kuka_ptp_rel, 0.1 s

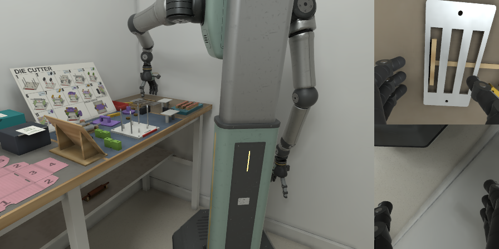R joints -17 10 -2 46 -6 -28 2, 148 -333 434, 1 -5 -100, 99 11 0, 126, tips 0 -75 145, 23 74 147, 0 74 147, -23 74 147. L joints 81 37 -105 52 -70 7 70, 626 397 875, -1 0 -100, -81 59 1, 88, tips 0 54 145, 23 -52 147, 0 -52 147, -23 -52 146. Torso joints 816. Base. Camera -909 322 1207, 93 -11 -34, -11 -99 2

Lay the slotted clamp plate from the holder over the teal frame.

L: PTP_REL {A1 0.02, A2 0.00, A3 -0.02, A4 0.06, A5 -0.01, A6 -0.02, A7 0.06}
L: GRIP(88.8)
SET_base({forward -0.5, left -0.1, turn_left 0.00})
